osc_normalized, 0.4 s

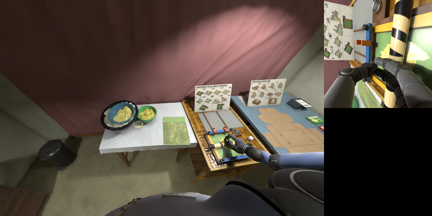R 492 -637 84, 75 -1 -66, -66 0 -75, 0, tips 0 -12 176, 15 0 175, -15 -1 174. Base. Camera 131 -20 937, 69 -11 -72, -16 -99 0

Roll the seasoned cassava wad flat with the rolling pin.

[-0.144, 0.000, -0.004, -0.005, 0.172, -0.002, 1.00, 0.000, 0.000, 0.000, 0.000, 0.000, 0.000, 0.000, 0.000, 0.000, 0.000, 0.000, 0.000]
